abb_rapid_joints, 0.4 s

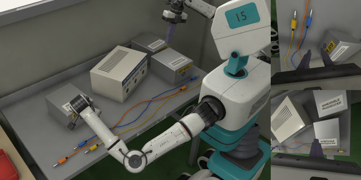R joints 106 25 -73 62 -76 106 -115, 550 -129 1085, 2 27 -96, -36 -90 -26, 0. L joints 32 66 1 85 -91 97 -62, 494 469 944, 39 -39 -83, 87 46 19, 44. Torso joints 286. Base. Camera -346 981 1919, 55 -53 -64, -69 -72 0
T_ROB_R: MoveAbsJ [106.0,24.8,-73.2,61.6,-75.9,106.0,-114.7], vmax, fine, tool0;
T_ROB_R: g_MoveTo 0.0;
T_ROB_L: MoveAbsJ [31.8,66.5,0.7,84.9,-90.9,96.7,-62.4], vmax, fine, tool0;
T_ROB_L: g_MoveTo 43.8;
Set_torso [285.6];
Set_base [0.0,0.0,0.0];

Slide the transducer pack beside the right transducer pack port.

T_ROB_R: MoveAbsJ [106.2,19.6,-77.2,58.9,-84.1,102.3,-126.4], vmax, fine, tool0;
T_ROB_L: MoveAbsJ [48.9,68.2,-18.4,84.6,-98.7,104.1,-66.5], vmax, fine, tool0;
Set_base [-0.1,0.0,0.0];
